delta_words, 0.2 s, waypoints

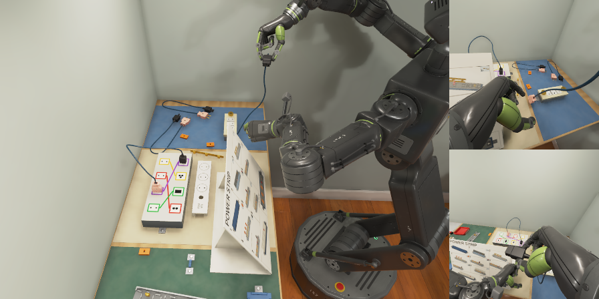R 142 491 935, -10 81 -57, -98 0 17, 10, tips 17 30 124, 15 65 125, 6 45 63, -10 43 56, -22 42 51. L 125 785 920, 1 75 66, 100 -1 0, 34, tips 15 -13 124, 15 -81 125, 6 -44 74, -9 -41 66, -21 -39 59. Base. Camera 1768, 0 70 72, 100 -1 0

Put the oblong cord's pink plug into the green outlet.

R up 5 near 2 tipaway 0 close 10t503537482i507463481m500500500r500500500l500500500 L left 1 away 1 tipaway 0 open 1t500500500i500500500m500500500r500500500l500500500 B500500500
